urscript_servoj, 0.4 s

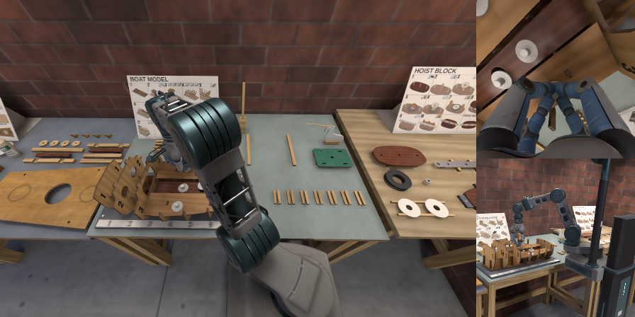R joints -59 21 20 100 3 60 29, 458 373 68, 1 -2 -100, 99 12 1, 9, tips 0 -13 156, 12 0 156, 0 15 157, -16 0 157. Torso joints 579. Base. Head 0 52. Camera 15 163 665, 62 0 -78, 0 -100 0
servoj([-1.0259, 0.3621, 0.3544, 1.7488, 0.0473, 1.0446, 0.5034])
rq_move(241)
set_thumb([0.000, -0.013, 0.156])
set_index([0.012, 0.000, 0.156])
set_middle([0.000, 0.015, 0.157])
set_ring([-0.016, 0.000, 0.157])
set_torso([0.579])
set_base([0.000, 0.000, 0.0000])
set_head([0.0005, 0.8991])

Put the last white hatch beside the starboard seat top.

servoj([-1.0255, 0.3626, 0.3553, 1.7489, 0.0453, 1.0435, 0.5043])
rq_move(228)
set_thumb([0.000, -0.018, 0.156])
set_index([0.016, 0.000, 0.156])
set_middle([0.000, 0.018, 0.157])
set_ring([-0.019, 0.000, 0.157])
set_base([0.000, 0.000, 0.0001])
